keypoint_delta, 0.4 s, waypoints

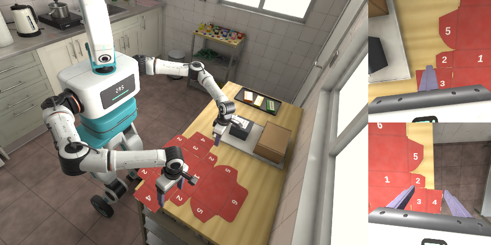R 14 823 423, 0 100 0, -67 0 -74, 99. L 255 866 758, 0 100 0, -50 0 -87, 0. Base. Camera 932, 6 69 72, 100 -8 0

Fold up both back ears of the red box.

R500522498447499444553500563 L500500500498500496502500504 B500500500
